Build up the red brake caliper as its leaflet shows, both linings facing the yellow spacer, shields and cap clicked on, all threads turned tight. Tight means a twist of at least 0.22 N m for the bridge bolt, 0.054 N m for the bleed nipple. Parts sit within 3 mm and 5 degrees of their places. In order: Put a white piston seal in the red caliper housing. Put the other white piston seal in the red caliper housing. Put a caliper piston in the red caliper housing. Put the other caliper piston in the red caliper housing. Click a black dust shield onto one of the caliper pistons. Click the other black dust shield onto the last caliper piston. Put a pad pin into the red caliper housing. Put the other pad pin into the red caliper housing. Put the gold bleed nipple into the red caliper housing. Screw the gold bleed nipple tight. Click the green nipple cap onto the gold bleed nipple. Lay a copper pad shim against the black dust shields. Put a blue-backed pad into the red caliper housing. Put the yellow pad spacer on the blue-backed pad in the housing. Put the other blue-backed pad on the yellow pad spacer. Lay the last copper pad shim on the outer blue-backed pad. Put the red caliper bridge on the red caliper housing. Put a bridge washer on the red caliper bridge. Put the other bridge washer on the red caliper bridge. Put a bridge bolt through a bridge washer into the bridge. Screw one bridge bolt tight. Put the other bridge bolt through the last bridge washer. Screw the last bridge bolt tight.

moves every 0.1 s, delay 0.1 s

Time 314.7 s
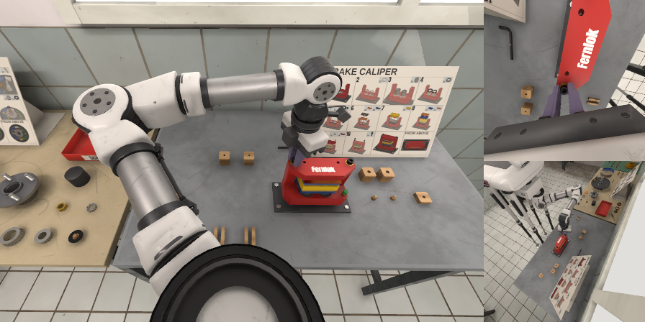C552 R535610337501600500531500405015e447559320 E497552

R499501500500564500500e501518504
R499501500500564500500
R499501500500563500500e502506502
R499501500500563500500e501497500
R499501500500564500500
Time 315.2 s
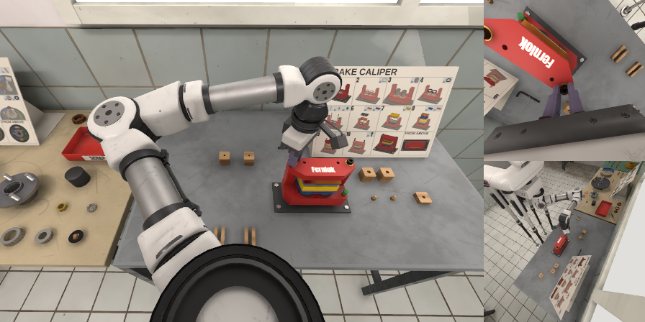C552 R535610337500600499428500430015e448566321 E497552

R499501500500564500500e500499500
R499501500500564500500e500493499
R500501500500564499500
R500501500500564499500
R500501500500564500500
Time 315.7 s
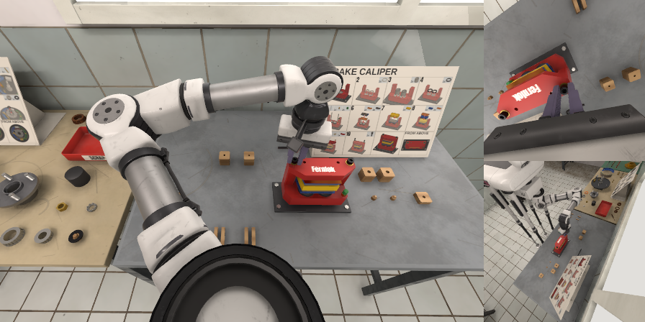C552 R535610337500600499406500535015e448565322 E497552

R500501500500564500500
R500501500500558499500
R500501500500537499500
hold
R500500500500502500500
